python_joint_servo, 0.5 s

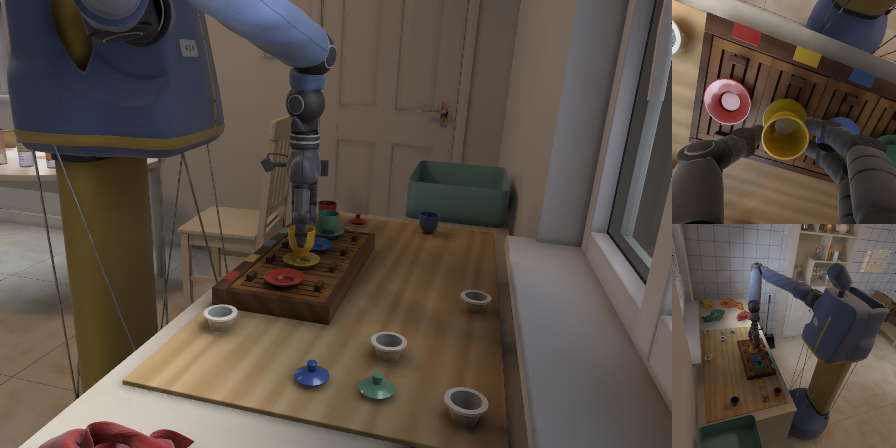R joints 106 59 -123 134 -71 -7 62, 519 -323 125, 0 0 -100, -18 98 0, 45, tips 0 -35 176, 15 34 178, -15 32 178. Torso joints 756. Base. Camera 761 -1348 475, -16 94 -30, 98 18 4
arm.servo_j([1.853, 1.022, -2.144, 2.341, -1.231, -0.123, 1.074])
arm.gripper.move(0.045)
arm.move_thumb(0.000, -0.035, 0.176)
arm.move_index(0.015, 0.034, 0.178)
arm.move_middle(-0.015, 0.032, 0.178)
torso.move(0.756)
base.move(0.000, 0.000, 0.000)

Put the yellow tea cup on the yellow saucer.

arm.servo_j([1.817, 1.013, -2.148, 2.327, -1.212, -0.154, 1.069])
arm.gripper.move(0.031)
arm.move_thumb(0.000, -0.023, 0.173)
arm.move_index(0.015, 0.025, 0.176)
arm.move_middle(-0.015, 0.023, 0.176)
